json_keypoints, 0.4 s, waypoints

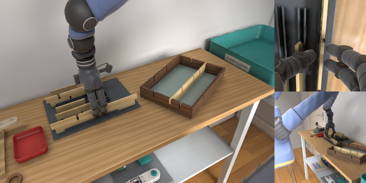R 673 159 908, -4 0 -100, -100 0 4, 14, tips 0 -19 177, 15 18 179, -15 17 178. Base. Camera 76 289 1425, 71 -36 -61, -48 -88 -4
{"arm": {"points": [677.7, 158.8, 1028.2, 690.0, 159.1, 907.6, 656.3, 159.2, 908.9], "thumb": [0.0, -18.5, 176.9], "index": [15.2, 17.9, 178.5], "middle": [-15.2, 17.3, 178.5]}, "base": [0.0, 0.0, 0.000]}

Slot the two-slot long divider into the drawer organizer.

{"arm": {"points": [678.6, 158.6, 1028.8, 685.5, 158.9, 908.4, 662.8, 159.0, 909.3], "thumb": [0.0, -12.5, 176.9], "index": [15.2, 11.9, 178.5], "middle": [-15.2, 11.3, 178.5]}}
